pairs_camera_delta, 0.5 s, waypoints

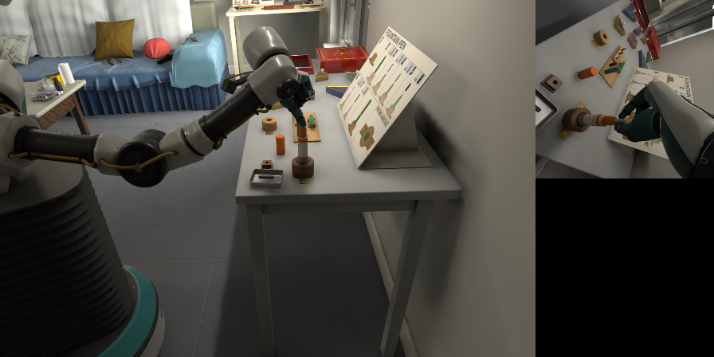R 81 -143 832, 48 74 48, 4 -56 83, 0, tips 16 36 125, 16 56 126, 6 43 67, -9 40 59, -21 40 54. Base. Camera 506, -6 -83 -56

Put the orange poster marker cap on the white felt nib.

position x=-6 y=-20 z=-14 rotation rx=-0.1 ry=-0.1 rz=+0.1 grip=+27 thumb thumb_x=-1 thumb_y=-18 thumb_z=-1 index index_x=-1 index_y=+19 index_z=+0 middle middle_x=+0 middle_y=+1 middle_z=+3 ring ring_x=-1 ring_y=+1 ring_z=+5 little little_x=+0 little_y=+0 little_z=+3 | base forward=+0 left=+0 turn_left=+0.0
